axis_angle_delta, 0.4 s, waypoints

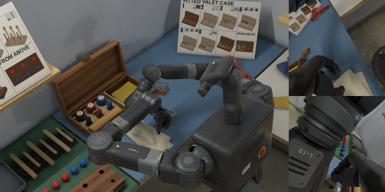R 478 37 105, 0 14 -99, -1 99 14, 0, tips 15 41 126, 22 49 125, 8 49 126, -10 43 56, -22 41 51. L 376 -18 66, -3 22 -97, -16 96 23, 32, tips 15 -23 124, 24 -71 126, 6 -71 125, -10 -41 66, -21 -39 60. Base. Camera -484 926 1496, 51 -51 -69, -73 -68 -5

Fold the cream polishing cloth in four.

right position: 0.0 0.0 0.0; rotation: -0.98 0.03 -0.20 0.1; thumb: 0.2 2.7 -1.1; index: -0.2 -1.2 -0.5; middle: -0.2 -1.2 -0.7; ring: 0.0 0.0 0.0; little: 0.1 -0.1 0.1
left position: -0.1 -0.8 -4.1; rotation: 0.58 0.21 -0.79 1.9; gripper: 3.2; thumb: 0.0 0.0 0.0; index: 0.0 0.0 0.0; middle: 0.0 0.0 0.0; ring: 0.0 0.0 0.0; little: 0.1 0.0 -0.1
base: 0.0 0.0 0.0
